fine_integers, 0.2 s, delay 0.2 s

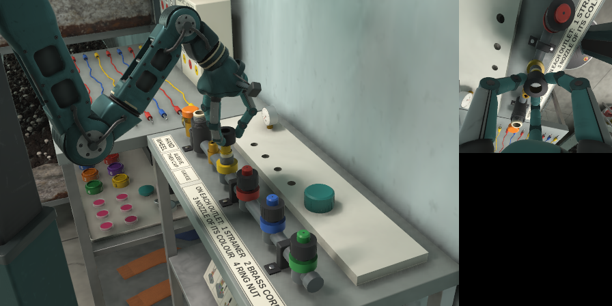R 329 -235 990, 0 0 -100, -50 87 0, 34, tips 0 -25 151, 22 13 151, -22 12 151. Base. Camera -560 -566 1468, 82 30 -48, 32 -95 -5
32891,-23518,99031,8091,-30311,15,3381,0,-2493,15143,2230,1288,15130,-2160,1247,15117,0,0,0

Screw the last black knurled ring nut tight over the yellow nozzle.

32892,-23438,96802,7549,-30482,20,1870,0,-1011,14474,408,175,14127,-362,148,14215,16,0,2
